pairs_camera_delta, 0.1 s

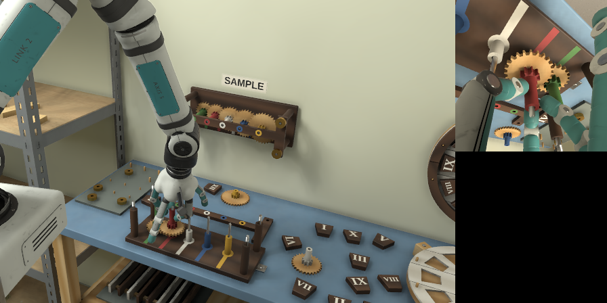R -143 157 1053, -18 75 64, -73 -54 42, 21, tips 0 -18 145, 95 -31 143, 11 15 145, -11 15 145, -90 -29 145. Base. Camera 688, 6 -90 -43

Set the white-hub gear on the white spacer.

position x=+2 y=-11 z=-5 rotation rx=-0.6 ry=+1.4 rz=+0.4 grip=+3 thumb thumb_x=+0 thumb_y=-2 thumb_z=+1 index index_x=+13 index_y=-4 index_z=-10 middle middle_x=+1 middle_y=+1 middle_z=+1 ring ring_x=+0 ring_y=+0 ring_z=+0 little little_x=-13 little_y=-4 little_z=-8 | base forward=+0 left=+0 turn_left=+0.0
